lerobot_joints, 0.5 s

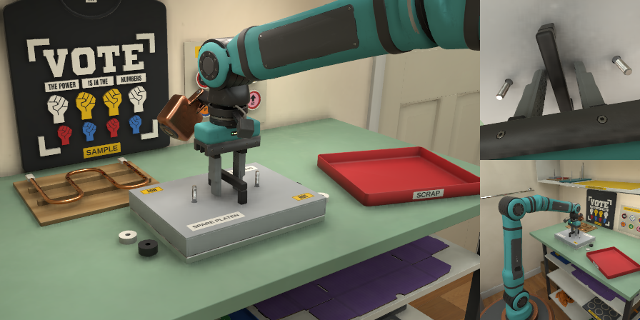R joints -10 4 103 0 72 10, 678 109 62, 0 0 -100, 0 100 0, 36. Camera -69 590 432, 78 -53 -34, -56 -83 2
{"j1.pos": -10.0, "j2.pos": 4.1, "j3.pos": 103.4, "j4.pos": 0.2, "j5.pos": 72.4, "j6.pos": 9.6, "grip.pos": 33}

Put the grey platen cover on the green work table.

{"j1.pos": -10.0, "j2.pos": 4.2, "j3.pos": 103.3, "j4.pos": 0.2, "j5.pos": 72.3, "j6.pos": 9.7, "grip.pos": 0}
